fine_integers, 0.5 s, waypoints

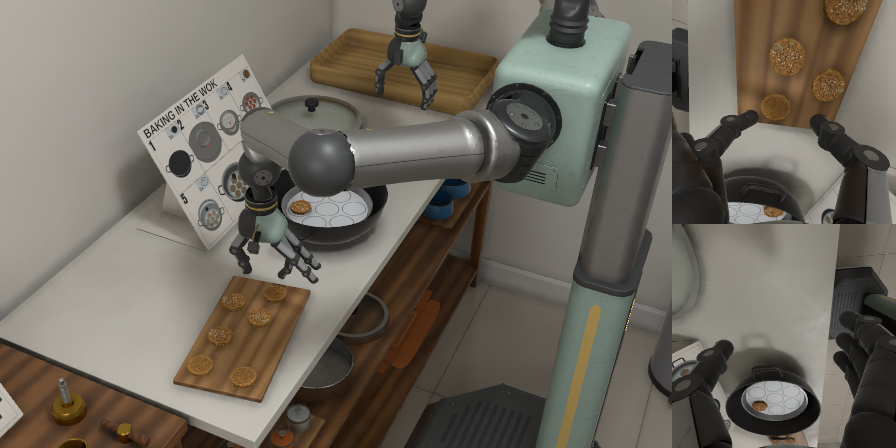R 455 -264 204, 0 0 -100, -100 -1 0, 104, tips 0 -62 145, 23 60 146, 0 60 146, -23 60 146. L 483 351 102, 0 0 -100, 96 26 0, 51, tips 0 36 145, 23 -102 129, 0 -33 147, -23 -98 133. Base. Camera -202 1440 1150, 35 -72 -59, -89 -45 1
45516,-26360,20406,22310,-22083,-41,10395,0,-6159,14464,2303,6006,14641,0,6006,14641,-2303,6006,14641,48299,35094,10169,-19040,-24934,25,5126,0,3555,14501,2303,-10228,12917,0,-3341,14690,-2303,-9772,13342,0,0,0

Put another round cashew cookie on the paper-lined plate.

45517,-26369,20381,22305,-22080,-34,10435,0,-6231,14487,2303,5933,14678,0,5933,14678,-2303,5933,14678,46964,40108,5746,-18976,-24997,-95,5120,0,3569,14492,2303,-10201,12916,0,-3455,14691,-2303,-10174,12940,10,-8,-3
